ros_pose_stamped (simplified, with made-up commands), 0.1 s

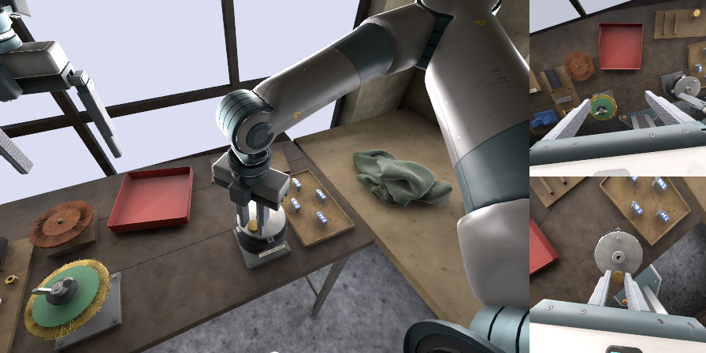R 414 -83 944, 0 0 -100, -72 -70 0, 32. L 519 199 1123, 0 0 -100, 0 -100 0, 128. Base. Camera 133 -23 1387, 67 -21 -72, -29 -96 0
right_pose: {position: {x: 0.4140, y: -0.0834, z: 0.9439}, orientation: {x: -0.921, y: 0.389, z: -0.002, w: 0.001}}
right_gripper: {position: 0.0318}
left_pose: {position: {x: 0.5192, y: 0.1992, z: 1.1230}, orientation: {x: -1.000, y: 0.000, z: 0.001, w: 0.000}}
left_gripper: {position: 0.1280}
base: {forward: 0.0000, left: 0.0000, turn_left: 0.000}

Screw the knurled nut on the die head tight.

right_pose: {position: {x: 0.4138, y: -0.0838, z: 0.9435}, orientation: {x: -0.999, y: 0.046, z: -0.001, w: 0.001}}
left_pose: {position: {x: 0.5191, y: 0.1989, z: 1.1231}, orientation: {x: -1.000, y: 0.000, z: 0.001, w: 0.001}}
base: {forward: 0.0001, left: 0.0000, turn_left: 0.000}
